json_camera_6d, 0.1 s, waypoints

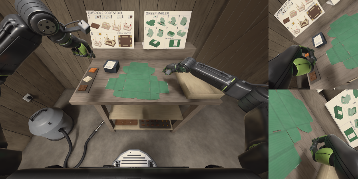R 270 -109 707, 15 51 85, -33 -78 53, 0, tips 33 78 94, 28 106 124, 6 40 64, -10 38 59, -22 38 54. L -233 -139 450, 0 66 75, 0 75 -66, 0, tips 33 -78 94, 28 -106 124, 5 -40 64, -10 -37 59, -22 -38 54. Base. Head 0 49. Camera 1408, 0 -66 -75
{"right": {"position": [0.270, -0.109, 0.707], "rotation": [-0.931, 0.361, -0.057, -0.335, -0.779, 0.531], "gripper": 0.000, "thumb": [0.033, 0.078, 0.094], "index": [0.028, 0.106, 0.124], "middle": [0.006, 0.040, 0.064], "ring": [-0.010, 0.038, 0.059], "little": [-0.022, 0.038, 0.054]}, "left": {"position": [-0.233, -0.139, 0.450], "rotation": [1.000, -0.001, 0.001, 0.002, 0.752, -0.659], "gripper": 0.000, "thumb": [0.033, -0.078, 0.094], "index": [0.028, -0.106, 0.124], "middle": [0.005, -0.040, 0.064], "ring": [-0.010, -0.037, 0.059], "little": [-0.022, -0.038, 0.054]}, "base": [0.000, 0.000, 0.000], "head": [-0.001, 0.851]}

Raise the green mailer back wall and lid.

{"right": {"position": [0.256, -0.095, 0.710], "rotation": [-0.975, 0.200, -0.097, -0.217, -0.763, 0.609], "gripper": 0.001, "thumb": [0.033, 0.078, 0.094], "index": [0.029, 0.109, 0.122], "middle": [0.005, 0.040, 0.064], "ring": [-0.010, 0.038, 0.059], "little": [-0.022, 0.037, 0.054]}, "left": {"position": [-0.234, -0.139, 0.450], "rotation": [1.000, -0.002, 0.001, 0.002, 0.753, -0.658], "gripper": 0.000, "thumb": [0.033, -0.079, 0.094], "index": [0.029, -0.109, 0.122], "middle": [0.005, -0.040, 0.064], "ring": [-0.010, -0.037, 0.058], "little": [-0.021, -0.037, 0.055]}, "base": [0.000, 0.000, 0.000], "head": [0.004, 0.838]}
